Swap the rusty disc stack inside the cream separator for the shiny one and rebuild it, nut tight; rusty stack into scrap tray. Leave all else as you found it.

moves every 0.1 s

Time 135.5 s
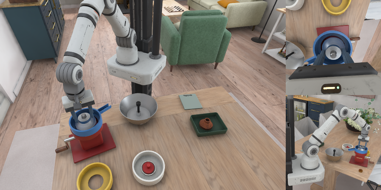C542 R437646376500600500410500457054e457545456

hold
R500494501
R500483501
R499469502500497500500
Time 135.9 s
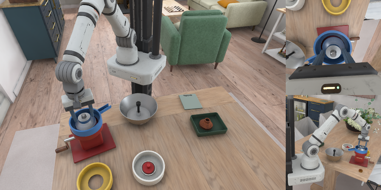C542 R437645376500600500410500457058e457544457

R496457505500491500500
R489455513500485500493
R479463526500482500500
R471479537500481500500
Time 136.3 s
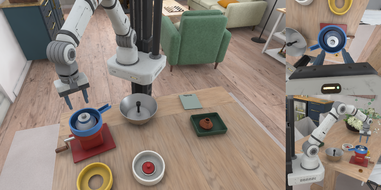C542 R433627381500600499419500442051e457538465

R467494542500481500500
R468511541500480500500
R470526537500480500500
R475538531500480500500
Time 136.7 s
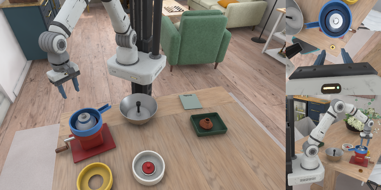C542 R421627395500600499435500424051e453532475

R480546525501480500500
R485551519501480501500
R488554515500480501500
R490555513500480500500
